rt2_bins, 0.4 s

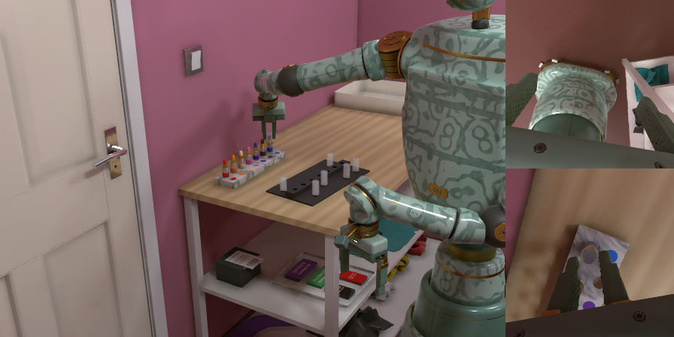R 94 -803 89, -13 -19 -97, -83 55 0, 21. L 385 -4 17, 0 0 -100, 0 -100 0, 110. Base. Camera 1239 897 801, -49 -78 -38, -84 55 -4

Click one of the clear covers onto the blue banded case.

0 126 125 127 133 125 127 255 128 128 128 128 128 128 0 128 128 128
